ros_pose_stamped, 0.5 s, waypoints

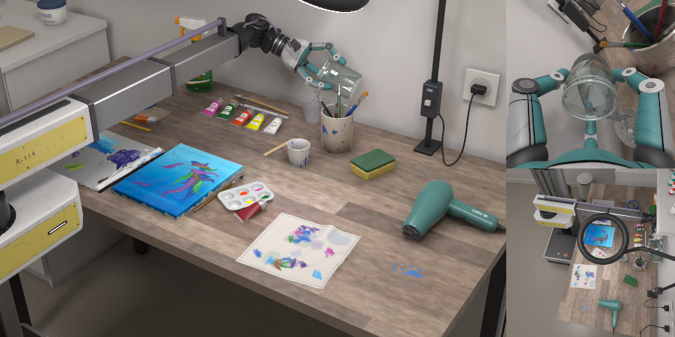R 325 938 143, 91 17 -39, -33 -30 -90, 68, tips 0 -43 146, 37 21 146, -35 21 146. Camera 1218 -640 982, -51 68 -53, 81 58 -3
pose: {position: {x: 0.3250, y: 0.9376, z: 0.1427}, orientation: {x: -0.699, y: 0.453, z: -0.401, w: 0.382}}
gripper: {position: 0.0681}
thumb: {thumb_x: 0.0000, thumb_y: -0.0427, thumb_z: 0.1462}
index: {index_x: 0.0366, index_y: 0.0214, index_z: 0.1464}
middle: {middle_x: -0.0354, middle_y: 0.0208, middle_z: 0.1464}

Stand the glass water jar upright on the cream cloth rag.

pose: {position: {x: 0.3188, y: 0.9363, z: 0.1115}, orientation: {x: -0.729, y: 0.472, z: -0.360, w: 0.340}}
gripper: {position: 0.0540}
thumb: {thumb_x: 0.0000, thumb_y: -0.0198, thumb_z: 0.1401}
index: {index_x: 0.0067, index_y: 0.0034, index_z: 0.1354}
middle: {middle_x: -0.0063, middle_y: 0.0029, middle_z: 0.1354}
